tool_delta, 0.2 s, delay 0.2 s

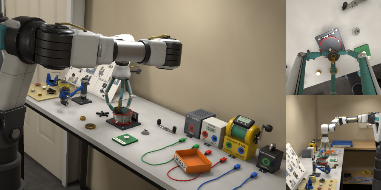R -49 633 1588, 0 100 0, -13 0 -99, 40, tips 0 -27 199, 23 13 199, -22 13 199. Base. Camera 715, 3 33 94, 100 -9 0

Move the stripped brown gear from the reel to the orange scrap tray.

R500500478500500500485t500510497i487492496m512494497 B500500500
